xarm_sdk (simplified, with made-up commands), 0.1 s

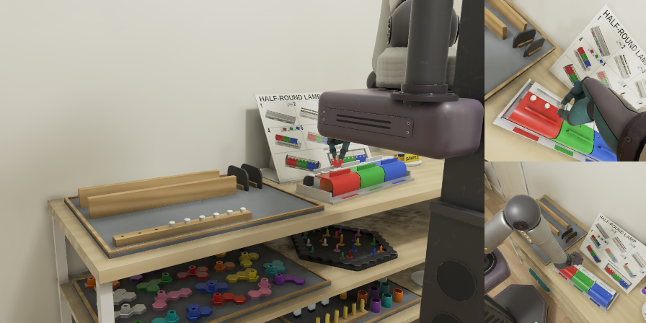R 447 -214 114, 0 1 -100, 99 10 0, 1, tips 15 36 124, 16 59 126, 7 44 64, -10 42 57, -22 41 52. Base. Camera -440 708 369, 81 -54 -22, -55 -83 1
arm.set_servo_cartesian([446.7, -213.8, 113.5, -179.9, -0.3, 96.0])
arm.set_gripper_position(6)
arm.move_thumb(15.0, 35.8, 124.5)
arm.move_index(15.8, 58.8, 125.9)
arm.move_middle(6.9, 44.2, 64.4)
arm.move_ring(-10.3, 42.2, 57.3)
arm.move_little(-21.7, 40.8, 52.4)
base.move(0.0, 0.0, 0.0)

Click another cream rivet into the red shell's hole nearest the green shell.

arm.set_servo_cartesian([448.2, -228.6, 98.7, -180.0, -0.2, 96.3])
arm.set_gripper_position(1)
arm.move_thumb(17.0, 44.8, 122.5)
arm.move_index(17.2, 49.1, 122.9)
arm.move_middle(6.8, 44.2, 64.2)
arm.move_ring(-10.5, 42.5, 57.1)
arm.move_little(-21.3, 40.7, 52.3)
base.move(0.0, -0.2, 0.0)
